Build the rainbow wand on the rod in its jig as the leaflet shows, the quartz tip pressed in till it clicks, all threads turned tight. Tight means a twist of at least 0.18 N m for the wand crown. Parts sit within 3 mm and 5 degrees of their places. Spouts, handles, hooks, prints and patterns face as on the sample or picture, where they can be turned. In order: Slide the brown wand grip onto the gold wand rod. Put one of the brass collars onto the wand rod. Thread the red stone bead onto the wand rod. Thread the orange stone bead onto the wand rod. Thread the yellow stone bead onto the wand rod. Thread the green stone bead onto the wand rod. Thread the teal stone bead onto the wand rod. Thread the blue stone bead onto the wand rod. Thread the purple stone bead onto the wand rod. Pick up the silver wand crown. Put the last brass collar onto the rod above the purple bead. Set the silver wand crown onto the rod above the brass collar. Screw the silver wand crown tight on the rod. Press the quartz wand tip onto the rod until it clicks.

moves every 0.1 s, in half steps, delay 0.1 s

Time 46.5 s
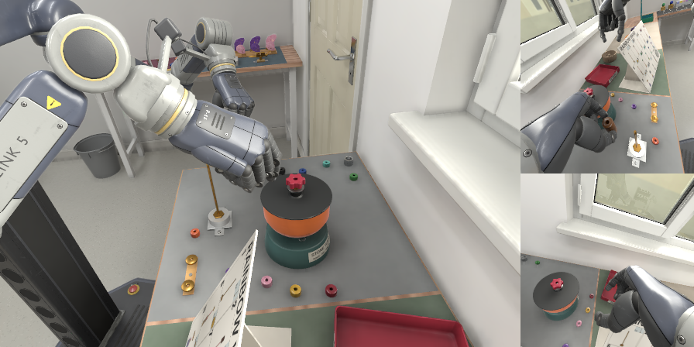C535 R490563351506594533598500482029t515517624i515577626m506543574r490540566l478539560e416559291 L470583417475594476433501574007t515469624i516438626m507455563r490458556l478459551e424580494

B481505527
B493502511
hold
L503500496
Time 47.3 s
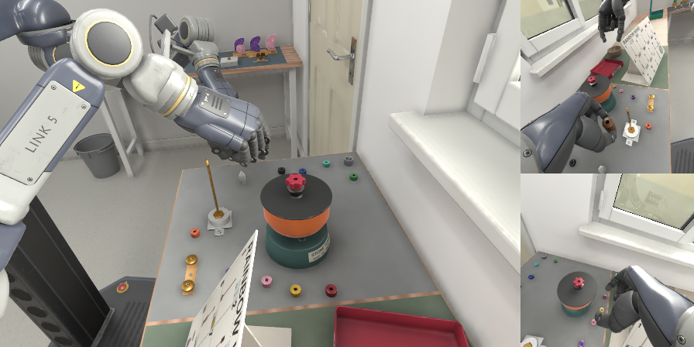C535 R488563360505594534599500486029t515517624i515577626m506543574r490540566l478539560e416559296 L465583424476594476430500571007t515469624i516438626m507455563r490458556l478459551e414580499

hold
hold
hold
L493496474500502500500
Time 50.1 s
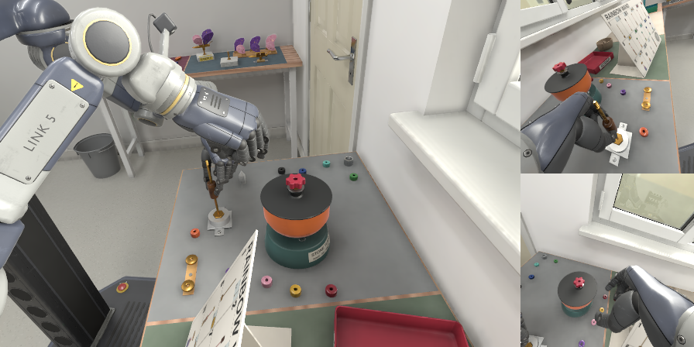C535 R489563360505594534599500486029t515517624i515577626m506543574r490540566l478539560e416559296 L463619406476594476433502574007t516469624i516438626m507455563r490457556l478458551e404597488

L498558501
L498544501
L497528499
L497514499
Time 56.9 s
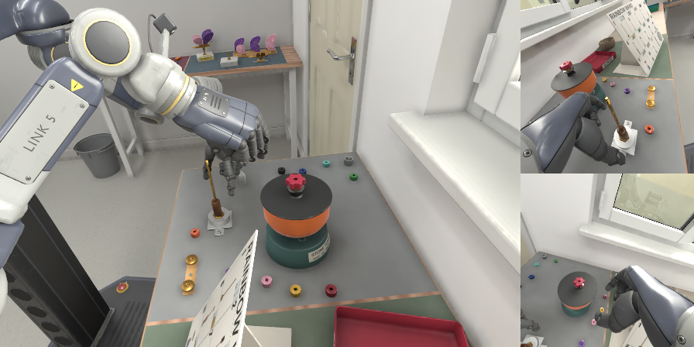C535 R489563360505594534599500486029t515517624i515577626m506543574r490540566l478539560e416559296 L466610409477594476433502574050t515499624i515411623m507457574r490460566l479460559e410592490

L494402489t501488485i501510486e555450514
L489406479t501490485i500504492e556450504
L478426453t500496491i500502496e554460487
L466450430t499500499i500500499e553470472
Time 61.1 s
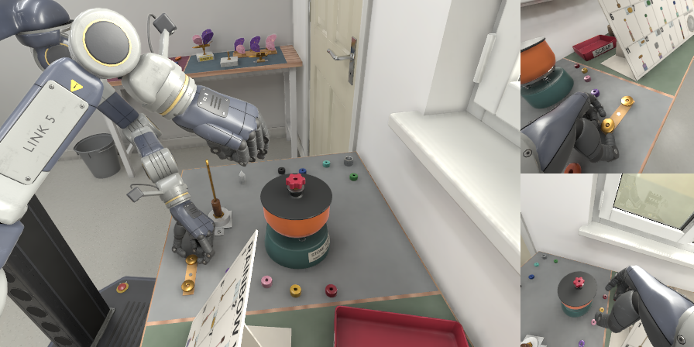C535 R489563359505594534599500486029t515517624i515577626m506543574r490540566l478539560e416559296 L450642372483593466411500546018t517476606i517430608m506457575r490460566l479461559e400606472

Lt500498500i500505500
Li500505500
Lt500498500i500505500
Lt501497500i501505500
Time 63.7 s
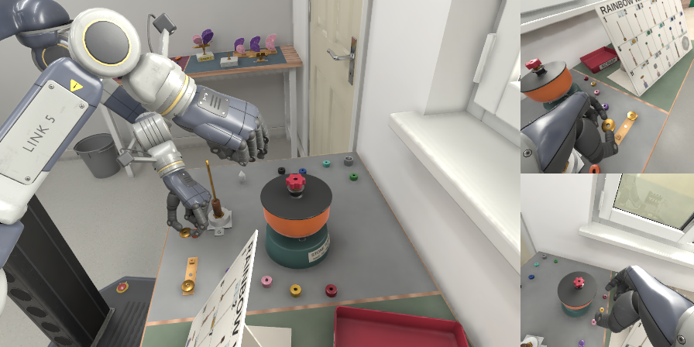C535 R489563359505594534599500486029t515517624i515577626m506543574r490540566l478539560e416559296 L451616375483593466411501546012t518473607i517436608m506455563r490457556l478458551e414599474

L505404518e557460502
L507406521e556456503
L512414536e541458515
L520428555e522466529
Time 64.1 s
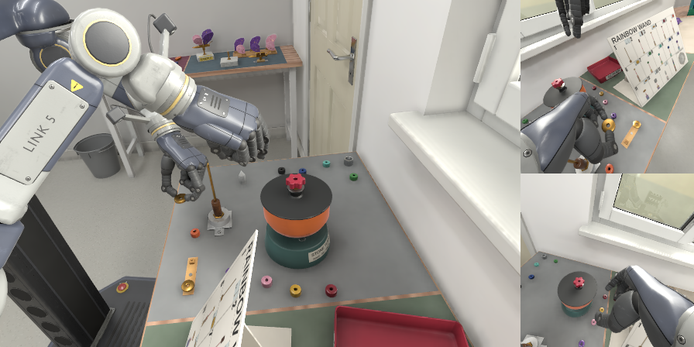C535 R489563359505594534599500486029t515517624i515577626m506543574r490540566l478539560e416559296 L453596380483593466411501546012t518473607i517436608m506455563r490457556l478458551e425590475

L527456574e494482544
L531480585e470498550
L531494585e459506546
L528504576e459508537
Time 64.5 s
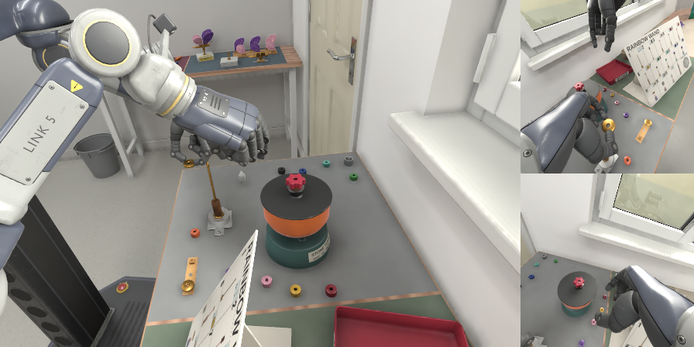C535 R489563359505594534599500486029t515517624i515577626m506543574r490540566l478539560e416559296 L459587396483592466411501546012t518473607i517436608m506455563r490457556l478458551e420588485

L519518549
L508526520
L501520506500500500500
hold
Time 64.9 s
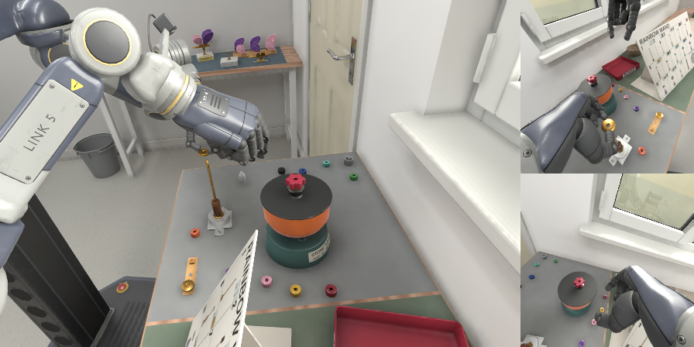C535 R489563360505594534599500486029t515517624i515577626m506543574r490540566l478539560e416559296 L463591405483592466411500546012t518473607i517436608m506455563r490457556l478458551e413592488

hold
hold
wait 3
L497500499
hold
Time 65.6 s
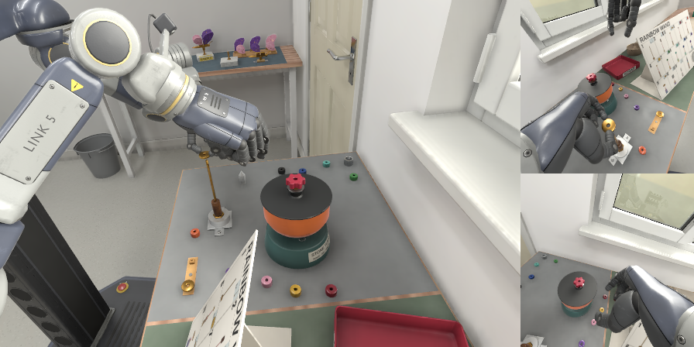C535 R489563359505594534599500486029t515517624i515577626m506543574r490540566l478539560e416559296 L463592405483592466411501546012t518473607i517436608m506455563r490457556l478458551e413592488

L497498499
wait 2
L498504501
L498510501499500498500
L500512500
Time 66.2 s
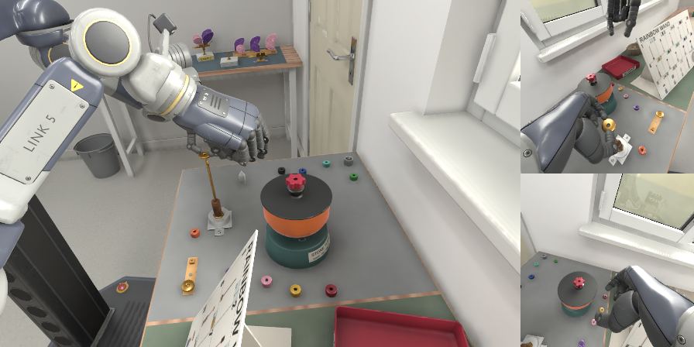C535 R489563359505594534599500486029t515517624i515577626m506543574r490540566l478539560e416559296 L463593405483592466411501546012t518473607i517436608m506455563r490457556l478458551e412593488

L498512501t499494497i502508496
L498516501
L497520499
L497530499
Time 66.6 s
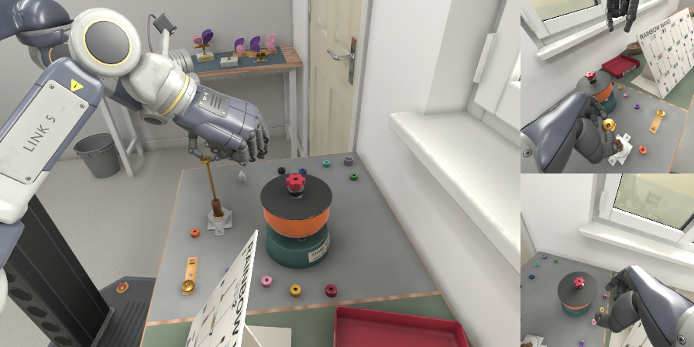C535 R489563359505594534599500486029t515517624i515577626m506543574r490540566l478539560e416559296 L463596405483592465411501546012t517472607i518436608m506455563r490457556l478458551e409595487

L498540501
L498544501
L498546501e468520494
L497548499e469518493
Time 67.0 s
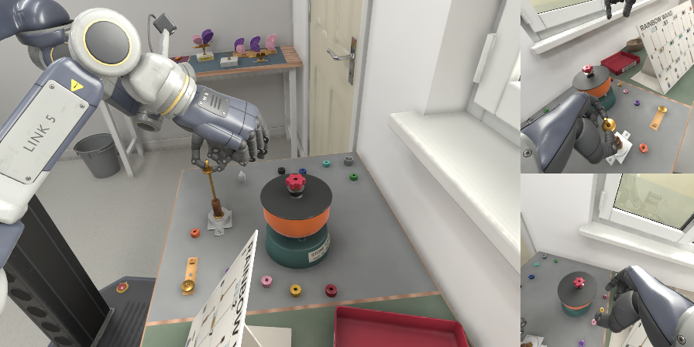C535 R489563359505594534599500486029t515517624i515577626m506543574r490540566l478539560e416559296 L463605405483592465411501546012t517472607i518436608m506455563r490457556l478458551e402600485

L498548501
L498546501
L497544499
L497546499
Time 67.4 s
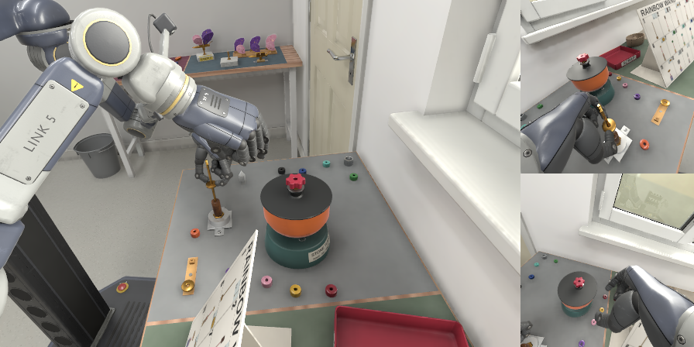C535 R489563359505594534599500486029t515517624i515577626m506543574r490540566l478539560e416559296 L463616405483592465411501546012t517472607i518436608m506455563r490457556l478458551e395604482

L497544499
L498536501
L498524501
L498512501
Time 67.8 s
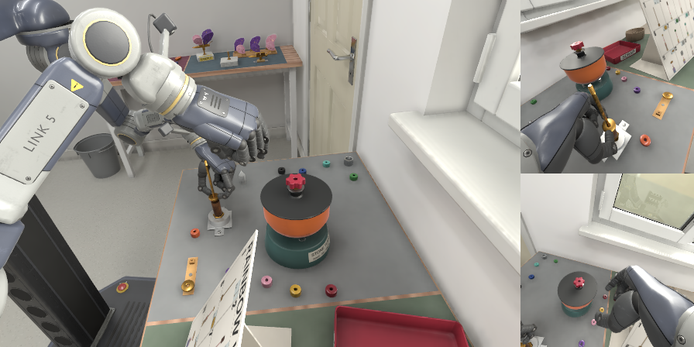C535 R489563359505594534599500486029t515517624i515577626m506543574r490540566l478539560e416559296 L463625405483592465411501546012t517472607i518436608m506455563r490457556l478458551e390607479

hold
hold
hold
R519510493500506500500t500502500i500498500 Lt500497498i500504498
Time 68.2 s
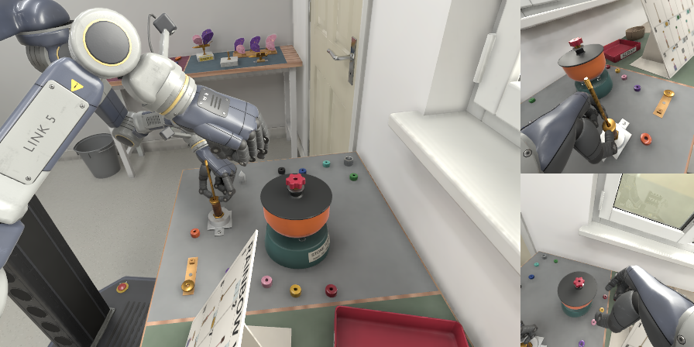C535 R489563359505594534599500486029t515517624i515577626m506543574r490540566l478539560e416559296 L463626405483592465411501546012t517472607i518436608m506455563r490457556l478458551e389607479

R541522483500514500500t500509499i500491499m500500499r500500499l501500499 Lt500500499i500501500
R558534477500520500500t500504500i500497500m500501500r500501500l501500500 Lt500502500i500498500
R569540473499522498500t500507499i500493499m500500499r500500499l501500499 L498496501t500504501i500497500
R575546470499524498500t501516497i502485496m500500497r500500497l500500498e516502521 L502476508t500505501i500495500
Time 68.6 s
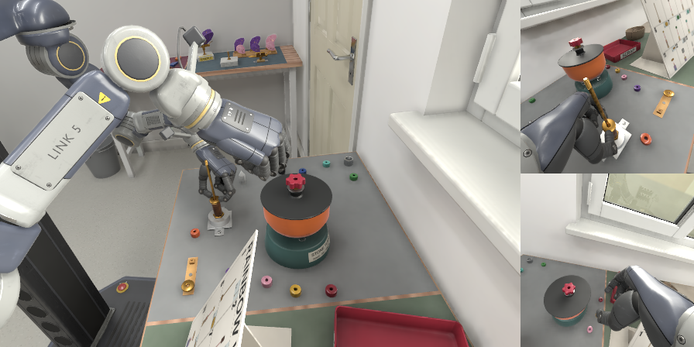C535 R501570355509594533596500474021t515522624i515572625m506544574r490540566l479539560e418560299 L463625405483592465411501546015t516474607i518434608m506455563r490457556l478458551e389607479

R573548471500526500500t500501500i500497499m500499500r500499500l500499500e516500523 L508458520500498500500t499508501i499490500m500501504r500501502l500501501
R568556474500528500500t499496501i499505501m500500501r500500501l500500501e518504527 L524458533497488499500t499508500i498490499m500501506r500502506l501502505
R562566477499530498500t499490502 L537470544496476500500r500501504l500502504
R551574480499530498500t500495501 L543486548494470501500t500503499m500500506r500503505l501502504e502496508
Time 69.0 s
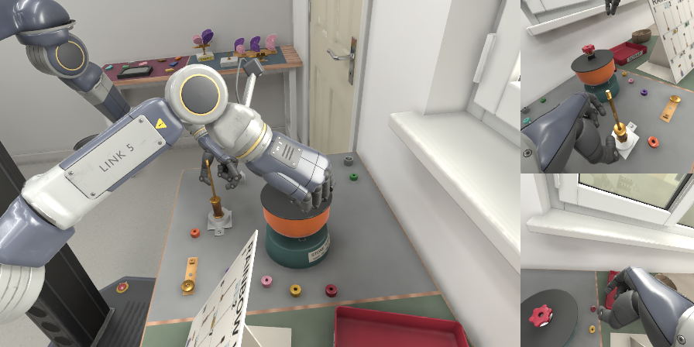C535 R517583349515594530589501454019t515524624i515571625m506543574r490540566l479539560e422561305 L468618412487592463407502538028t516483608i516424608m506456568r490459560l478460554e393605482

R537582485499528498500 L547500548496466500500m500500505r500502504l500501504
R522590491501528497500 L546506546496464500500m500501505
R512592496501528497500 L546506546494464501500
R504594498499526498500e499532528 L546504546494464501500r500500502l501500502
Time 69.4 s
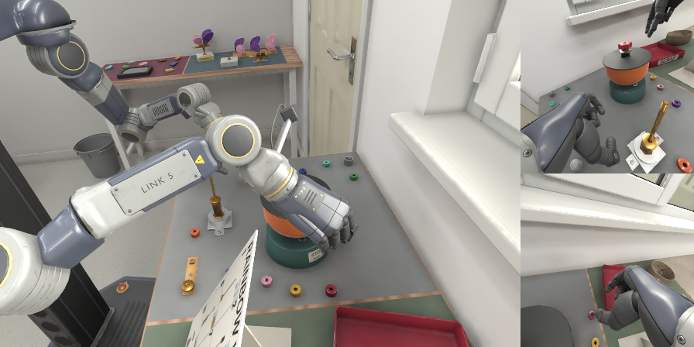C535 R523602346521594527577500437021t515522624i515572625m506544574r490540566l479539560e423569312 L479618422497590456401502512029t516484607i516423608m506457574r490461564l478461558e391605481

R498594501499526498500e499530528 L545506544496464500500
R496592502500524500500e500532534 L545506544496464500500r500499501
R496588500500524500500e502526535 L545506544496464500500r500499501
R497572499499520498500 L546504546496466500500
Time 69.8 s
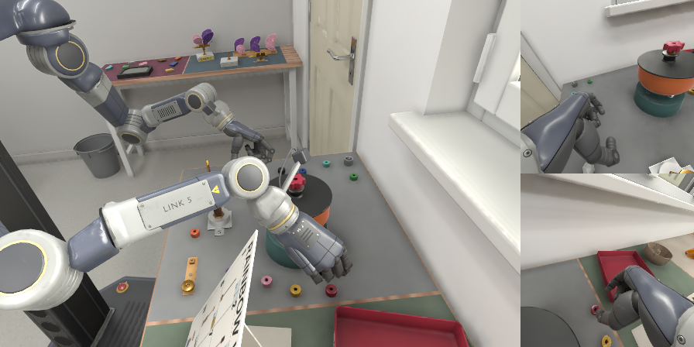C535 R524623346526594522564500423021t515522624i515572625m506544574r490540566l479539560e423575318 L490620432509588453401501484029t516484607i516423608m506457574r490460566l479461559e392606480

R498552501500514500500 L543504543496468500500
R498524501500506500500 L536504535496472500500
R497506499 L526502525497478499500
L514500513500486500500
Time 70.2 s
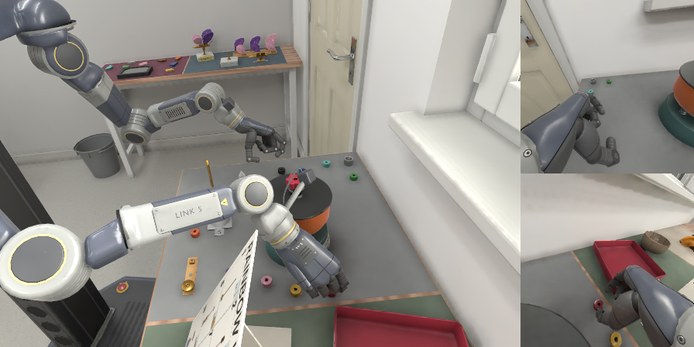C535 R524630346528594520559500419021t515522624i515572625m506544574r490540566l479539560e423577321 L499621440518587453407500464029t516484607i516423608m506457574r490460566l479461560e395605479

hold
hold
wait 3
R498496501
hold
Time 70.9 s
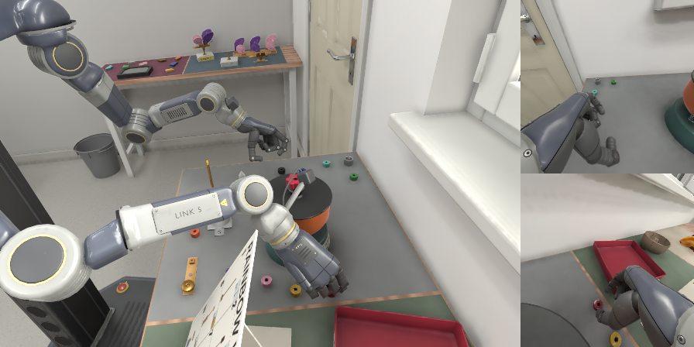C535 R524630346528594520559500420021t515522624i515572625m506544574r490540566l479539560e423577321 L500621440519587454407500462029t516484607i516423608m506457574r490460566l479461560e396605479

L498498501
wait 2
R500516500
R501532502
R502534504500502500500
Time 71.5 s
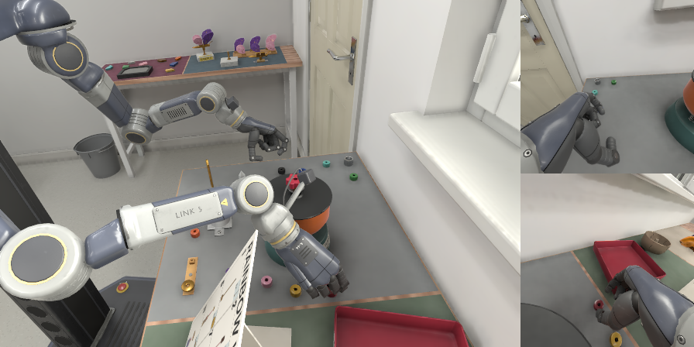C535 R524633347528594520559500420021t515522624i515572625m506544574r490540566l479539560e423578323 L500621441519587454407500462029t516484607i516423608m506457574r490460566l479461560e396605479

R503528501
R501524502
R500520500
R498510501
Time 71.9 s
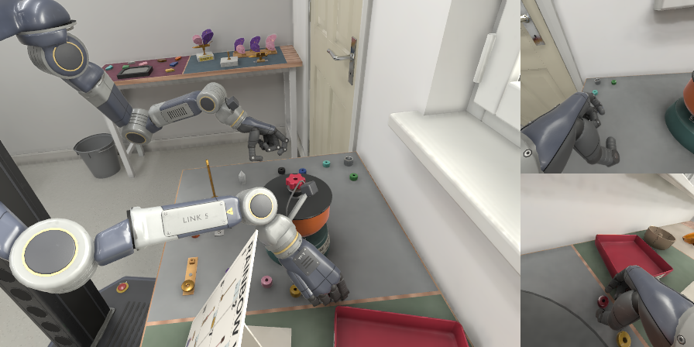C535 R525639347528594520559500419021t515522624i515572625m506544574r490540566l479539560e423579326 L500621441519587454407500462029t516484607i516423608m506457574r490460566l479461560e396605479

hold
R497498499
hold
Rt500504500i500496500
Rt500505500i500495500
Rt500505500i500495500
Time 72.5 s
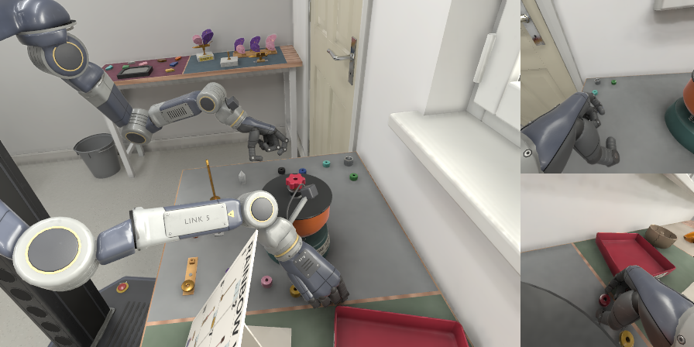C535 R525640347528594520559500419019t515523624i515571625m506544574r490540566l479539560e423579326 L500621441519587454407500462029t516484607i516423608m506457574r490460566l479461560e396605479

Rt500504500i500495500
Rt500504500i500495500
Rt500504500i500495500
Rt500504500i501495500
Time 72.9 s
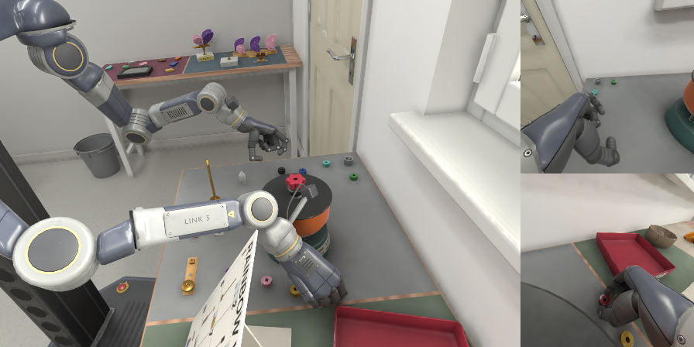C535 R525640347528594520559500419011t515528624i515565626m506544574r490540566l479539560e423579326 L500621441519587454407500462029t516484607i516423608m506457574r490460566l479461560e396605479

Rt500503499i500496499
Rt500508498i501491497m500500498r500501498l500500498
Rt501514496i502485495m500500497r500500497
Rt501515495m500500497l501500497
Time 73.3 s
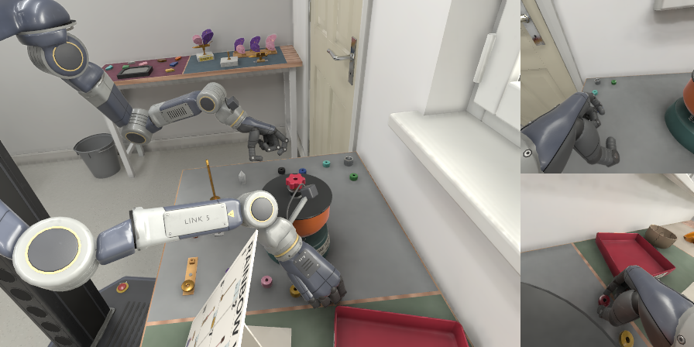C535 R525640347528594520559500419010t515529624i515563625m506544573r490540565l479539559e423579326 L500621441519587454407500462029t516484607i516423608m506457574r490460566l479461560e396605479

Rt502517495i502485495m500500497r500500497
Rm500500497r500500497l501501497
Rm500500497
Rm500500497r500500497l500500498
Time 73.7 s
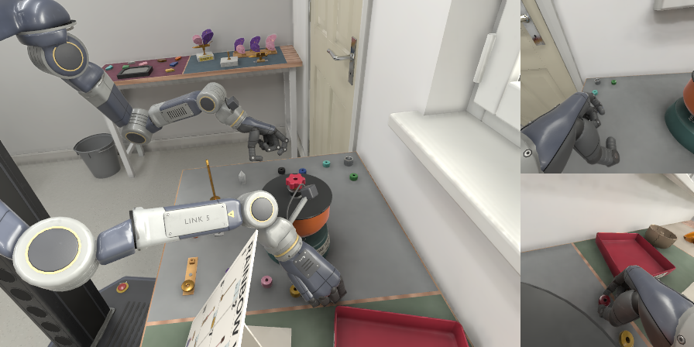C535 R525640347528594520559500419009t515530624i515562625m507544569r490540562l479540556e423579326 L500621441519587454407500462029t516484607i516423608m506457574r490460566l479461560e396605479

R497494499m500500497l500500498
R497472499
R499446498500496500500m500500497r500501497l500501498
R500420500500488500500e502478470
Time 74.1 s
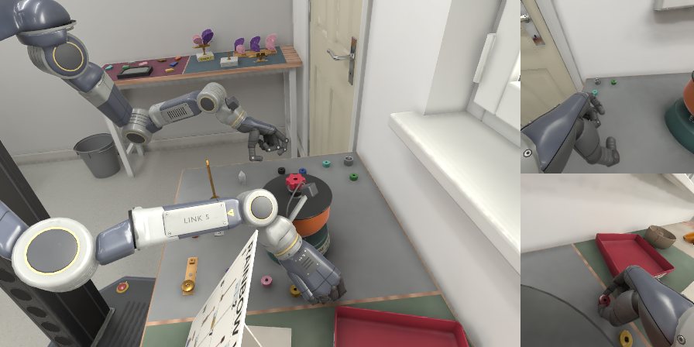C535 R525636347528594520559500419009t515530624i515562625m507544566r490540559l479540554e423578324 L500621441519587454407500462029t516484607i516423608m506457574r490460566l479461560e396605479

R497404499500480500500e501472459
R497398499500476500500m500501498r499501499l500501498e502468461
R499398498500476500500e502466465
R496398502500474500500e502466470
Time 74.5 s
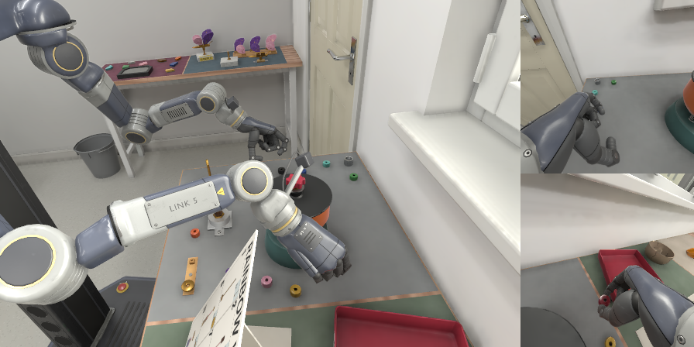C535 R525616347525594524570500429009t515530624i515562625m507544563r490541557l478541552e424571315 L500621441519587454407500462029t516484607i516423608m506457574r490460566l479461560e396605479

R489400508500472500500r500502499e503466471
R476406519500468500500
R462416531500466500500
R447436546500466500500
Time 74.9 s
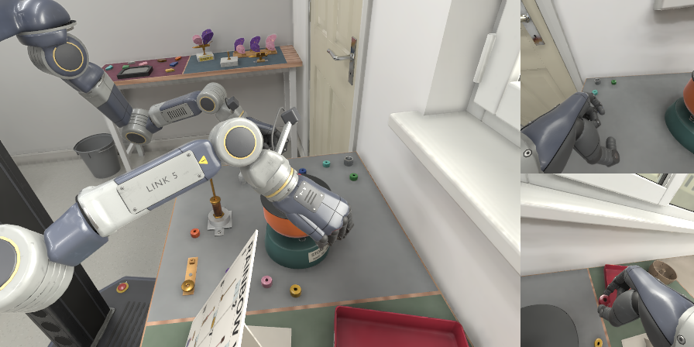C535 R521595350519594528585499447009t515530624i515562625m507545563r490543556l478542551e423565309 L500621441519587454407500462029t516484607i516423608m506457574r490460566l479461560e396605479

R437456557501468502500
R430476566501470502500e489504488
R427488567500472500500e487508489
R425496568500474500500e490512494 L497500499
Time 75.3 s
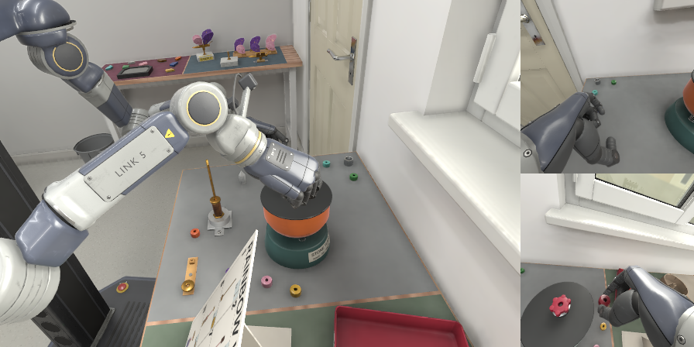C535 R507586364511594532595499468009t515530624i515562625m507545563r490543556l478542551e420566306 L500620441519587454407500462029t516484607i516423608m506457574r490460566l479461560e396605479

R425500568501474502500
R427500567501474502500
R425500568503474501500
R423500569501474502500e499510507
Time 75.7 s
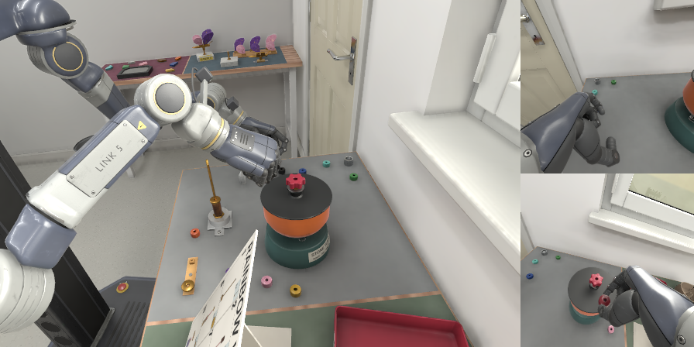C535 R491586379505594534599500487009t515530624i515562625m507545563r490543556l478542551e419570306 L500621440519587454407500462029t516484607i516423608m506457574r490460566l479461560e396605479

R425496568500474500500e506502511
R427494567500474500500e509500513
R427492567501474502500
R430490566500476500500
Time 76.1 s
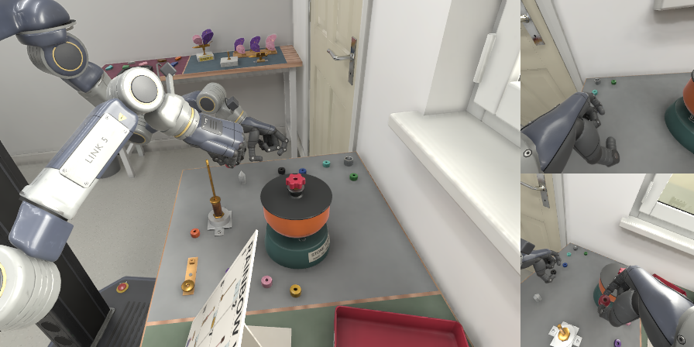C535 R474585394498594534600500507009t515530624i515562625m507545563r490543556l478542551e421571309 L500621440519587454407500462029t516484607i516423608m506457574r490460566l479461560e396605479

R436492558500478500500
R455508539500486500500
R478522518501494502500
R491518505
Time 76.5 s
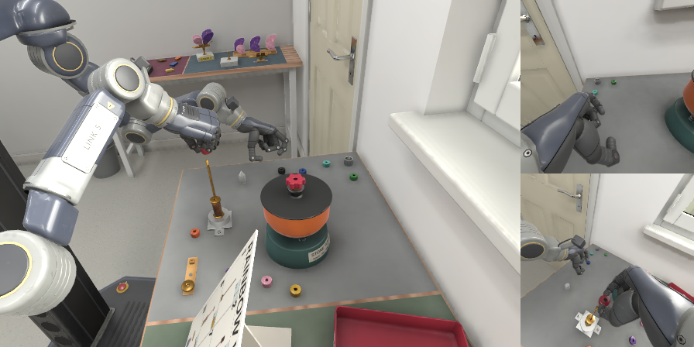C535 R463586405493594533598500520009t515530624i515562625m507545563r490543556l478542551e422572313 L500621441519587454407500462029t516484607i516423608m506457574r490460566l479461560e396605479

R497506499500498500500
R499498498
Rt503516495
hold
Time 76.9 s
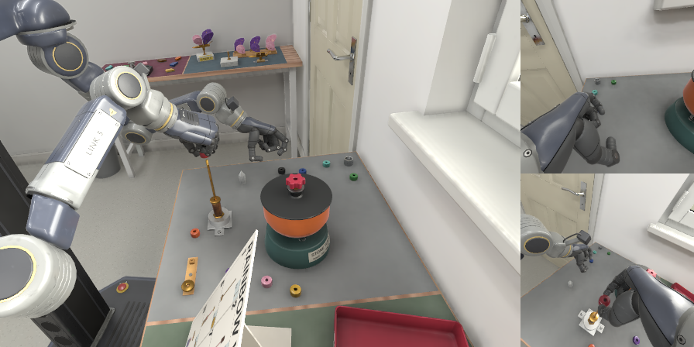C535 R463588405493594533598500521009t515530624i515562625m507545563r490543556l478542551e421573313 L500621441519587454407500462029t516484607i516423608m506457574r490460566l479461560e396605479

hold
R499504498
R500510500
R498512501e496502493
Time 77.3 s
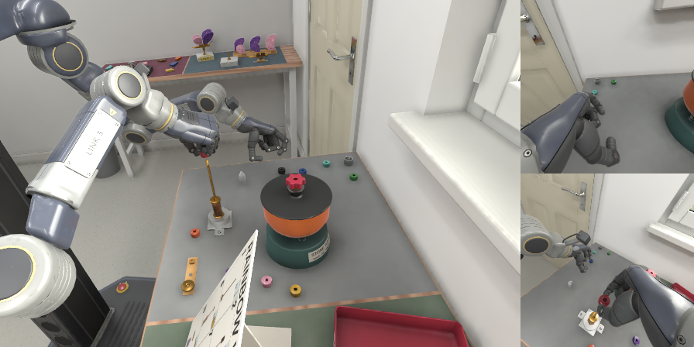C535 R463588405493594533598500521009t516530624i515562625m507545563r490543556l478542551e421574313 L500621441519587454407500462029t516484607i516423608m506457574r490460566l479461560e396605479

R497510499
R496512497
R497516499
R497526499
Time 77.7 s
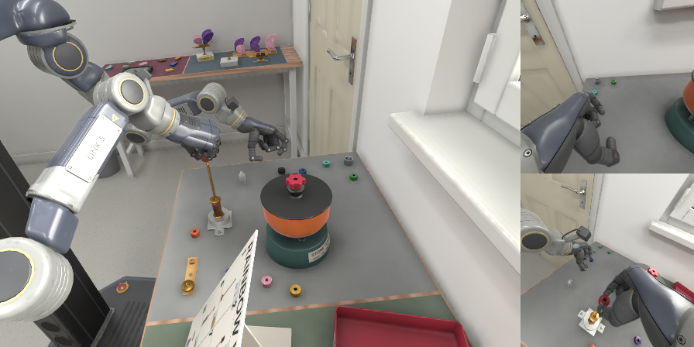C535 R463591405493594533598500521009t516530624i515562625m507545563r490543556l478542551e420575312 L500621441519587454407500462029t516484607i516423608m506457574r490460566l479461560e396605479

R497542499
R497554499
R499562498e475530495
R499564498e473530496
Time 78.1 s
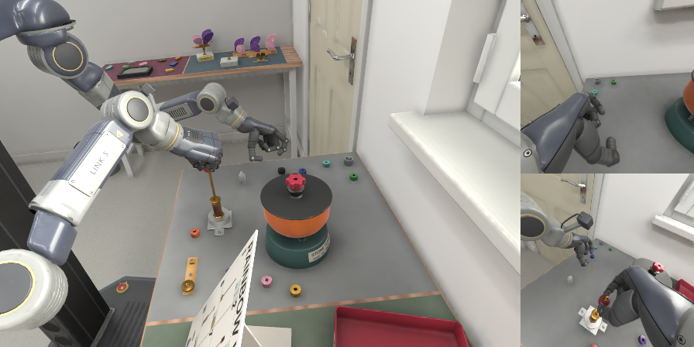C535 R463601405493594533598500521009t516530624i515562625m507545563r490543556l478542551e415581312 L500621441519587454407500462029t516484607i516423608m506457574r490460566l479461560e396605479

R497564499e474530498
R497560499e475526500
R499552498e478522500
R497538499e485516501
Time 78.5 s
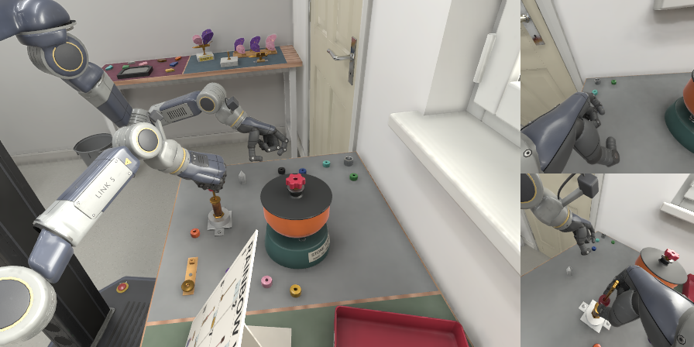C535 R463615405492594533598500521009t516530624i515562625m507545563r490543556l478542551e410587312 L500621441519587454407500462029t516484607i516423608m506457574r490460566l479461560e396605479

R497526499
R497512499
hold
hold
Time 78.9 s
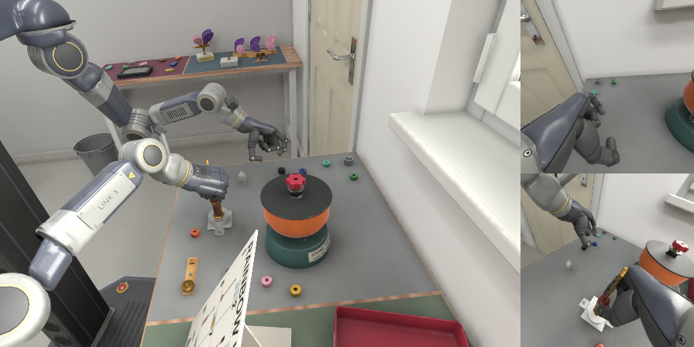C535 R463620405493594533598500521009t516530624i515562625m507545563r490543556l478542551e408588312 L500621441519587454407500462029t516484607i516423608m506457574r490460566l479461560e396605479

hold
Rt500508498i501492498
Rt500499500i500499500
Rt500498500i500501500
Rt500497500i500503500
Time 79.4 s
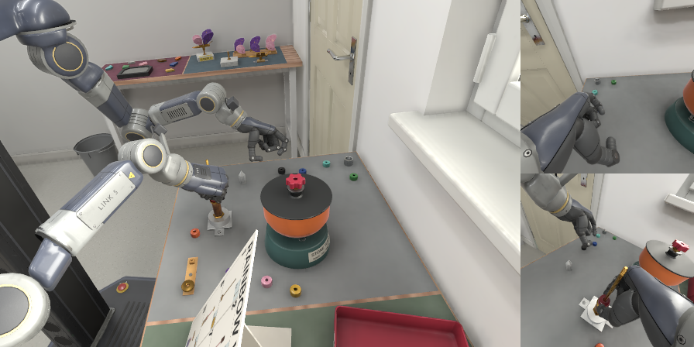C535 R463620405493594533598500521011t516529624i515563626m507545563r490543556l478542551e408588312 L500621441519587454407500462029t516484607i516423608m506457574r490460566l479461560e396605479

Rt500497500i500504500
Rt500494500i500508500m500500502r500499502l500499501
Rm500499507r500500504l501498505
Rm500498507r500499504l500499504
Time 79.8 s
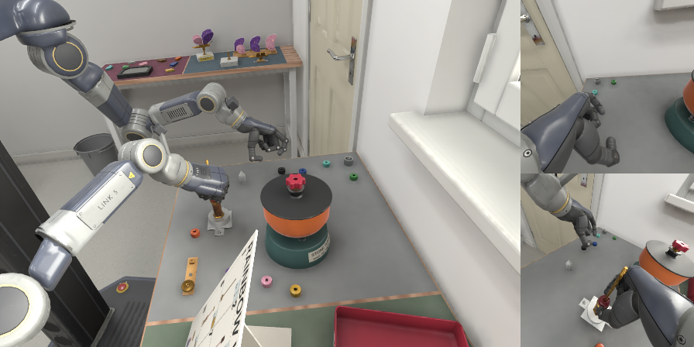C535 R463620405493594533598500521018t515524624i515569626m507545564r490543557l478541551e408588312 L500621441519587454407500462029t516484607i516423608m506457574r490460566l479461560e396605479

Rm500499508r500497504l501498504
Rr500497504l500499504
Rm499500504r500500503l501499504
Rr500501504l500501503
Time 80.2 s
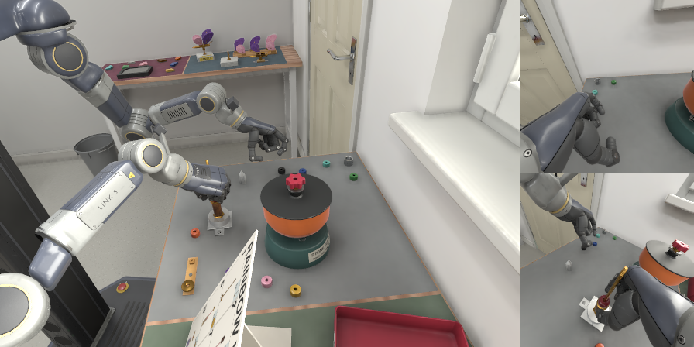C535 R463620405493594533598500521022t515522624i515572626m507543572r490540562l478539557e408588312 L500621441519587454407500462029t516484607i516423608m506457574r490460566l479461560e396605479

Rr500500502l501500502
Rr500500502l500500501
Rr500499501
R500488496t500492500i500508500
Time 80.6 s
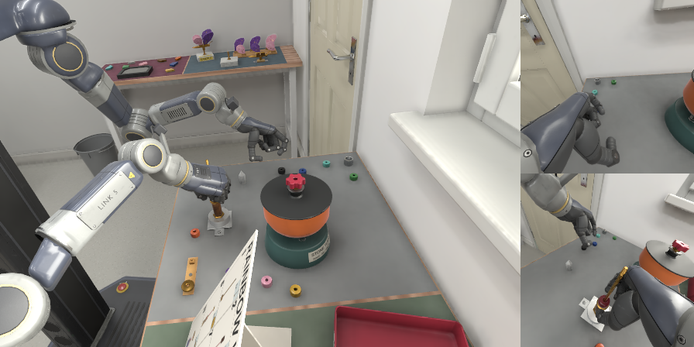C535 R463620405493594533598500521022t515521624i515573626m506543574r490541565l479539559e408588312 L500621441519587454407500462029t516484607i516423608m506457574r490460566l479461560e396605479

R501466488
R492462477502506499500
R476476467506518499500
R464498465511526499500e446534483
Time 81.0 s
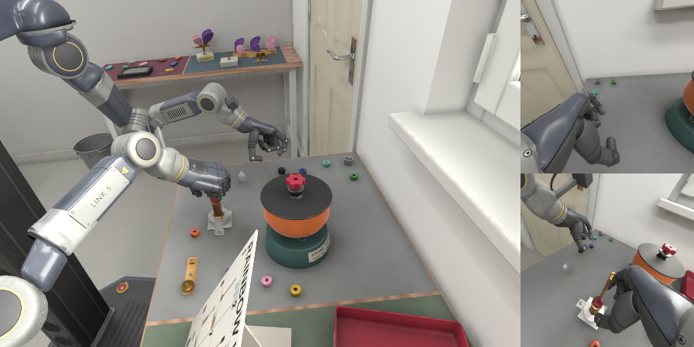C535 R461614401495593536599499515033t515514624i515580626m506543574r490540566l478539559e406589309 L500621441519587454407500462029t516484607i516423608m506457574r490460566l479461560e396605479

R456518467511530499500e428544488
R455534469509532500500e416550499
R457538473511532499500e408548505
R461542477511532499500e412542508
